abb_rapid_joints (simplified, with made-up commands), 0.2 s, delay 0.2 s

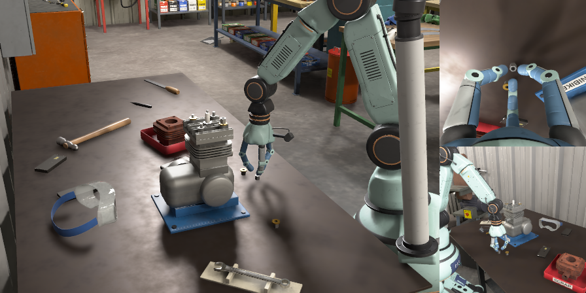R joints 8 6 128 3 35 -69, 333 -48 38, 1 0 -100, 51 86 1, 22, tips 0 -19 146, 16 9 147, -17 10 147. Torso joints 207. Base. Camera -22 1242 711, 32 -86 -41, -94 -34 0
MoveAbsJ [7.9,6.0,128.5,2.7,35.0,-69.1], v10, fine, tool0;
g_MoveTo 21.8;
Set_thumb [0.0,-18.6,146.4];
Set_index [16.3,9.4,146.6];
Set_middle [-16.6,9.7,146.7];
Set_torso [206.9];
Set_base [0.0,0.0,0.0];

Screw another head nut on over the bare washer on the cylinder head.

MoveAbsJ [7.9,7.7,128.9,2.9,32.9,-74.2], v50, fine, tool0;
g_MoveTo 21.9;
Set_thumb [0.0,-18.0,146.5];
Set_index [16.6,9.9,146.7];
Set_middle [-16.1,9.1,146.3];
Set_base [-0.1,0.1,0.0];
